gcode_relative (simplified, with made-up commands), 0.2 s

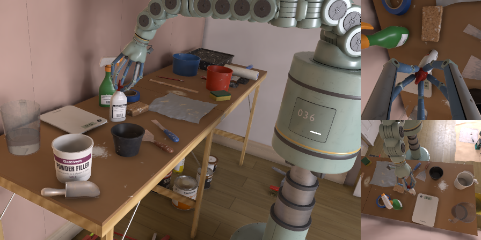R 329 -681 148, 15 -33 -93, 75 65 -11, 24, tips 0 -17 192, 16 -5 191, 11 15 191, -11 16 191, -18 -6 191. Camera 1163 252 604, -73 -54 -42, -63 77 11

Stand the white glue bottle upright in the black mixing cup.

G91 G1 X0.0 Y0.0 Z0.0 A0.0 B0.0 C0.0 S9.3
